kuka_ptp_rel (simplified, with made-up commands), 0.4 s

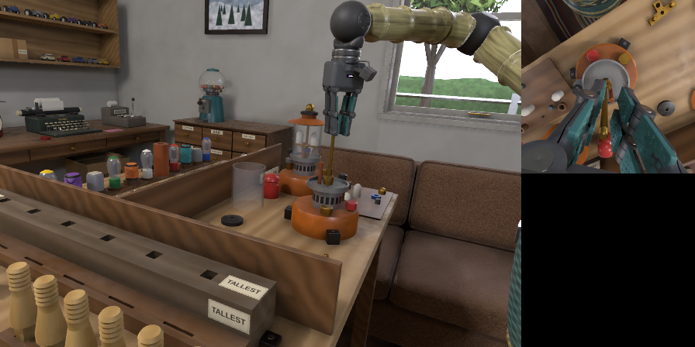R joints 127 34 76 115 -60 -85 -73, 585 -27 256, 1 0 -100, 52 85 0, 18. Torso joints 507. Camera 170 702 358, 64 -72 -27, -73 -68 5

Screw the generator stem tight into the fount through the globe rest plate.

PTP_REL {A1 -5.74, A2 2.39, A3 6.71, A4 0.78, A5 -3.09, A6 -4.40, A7 -43.78}
